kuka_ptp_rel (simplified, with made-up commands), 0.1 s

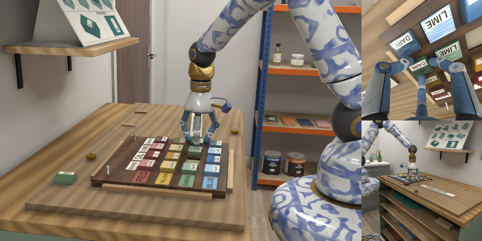R joints 9 24 -28 111 15 47 -75, 421 -224 54, 1 -1 -100, 86 50 0, 38, tips 0 -27 147, 22 13 147, -25 14 147. Torso joints 543. Base. Camera 338 813 418, 12 -95 -28, -99 -14 3

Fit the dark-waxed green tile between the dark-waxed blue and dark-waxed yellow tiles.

PTP_REL {A1 0.04, A2 0.09, A3 -0.04, A4 -0.11, A5 0.05, A6 0.04, A7 0.16}
GRIP(23.4)
SET_thumb({thumb_x 0.0, thumb_y -2.1, thumb_z 0.5})
SET_middle({middle_x -1.5, middle_y 1.3, middle_z 1.0})
